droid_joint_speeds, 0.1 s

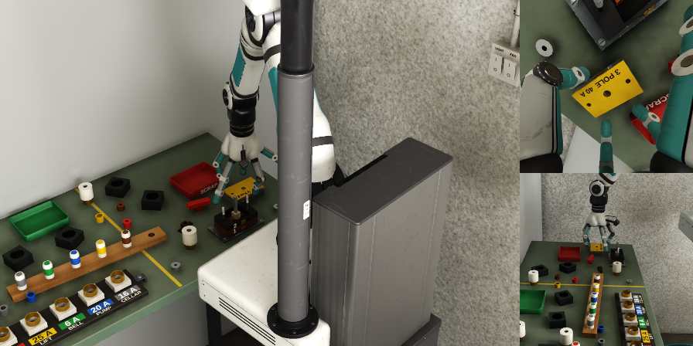R joints 27 34 112 0 34 -21, 494 -220 47, 0 0 -100, 100 -10 0, 79, tips 0 -48 146, 112 -37 129, 28 38 146, -28 38 147, -113 -36 129. Torso joints 724. Base. Camera -748 928 1250, 59 -57 -57, -70 -71 -1

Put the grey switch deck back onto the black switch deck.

[-0.03, 0.03, -0.02, 0.00, -0.01, 0.03, 0.50, 0.000, 0.000, 0.000, 0.000, 0.000, 0.000, 0.000, 0.000, 0.000, 0.000, 0.000, 0.000, 0.000, 0.000, 0.000, -0.001, 0.000, 0.000, 0.00]
